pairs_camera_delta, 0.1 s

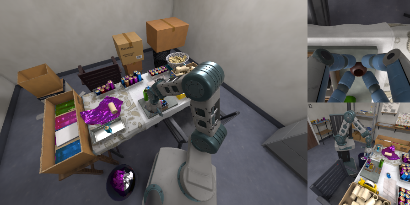R -8 69 795, -6 49 87, -96 -26 8, 24, tips 0 -20 156, 20 0 157, 0 23 157, -23 0 157. Base. Head 19 54. Camera 766, 0 -59 -81

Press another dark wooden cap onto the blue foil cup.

position x=+17 y=-38 z=-25 rotation rx=-1.3 ry=+0.6 rz=-0.5 grip=-14 thumb thumb_x=+0 thumb_y=+6 thumb_z=-3 index index_x=-11 index_y=+0 index_z=-5 middle middle_x=+0 middle_y=-13 middle_z=-6 ring ring_x=+13 ring_y=+0 ring_z=-7 | base forward=+0 left=+0 turn_left=+0.0
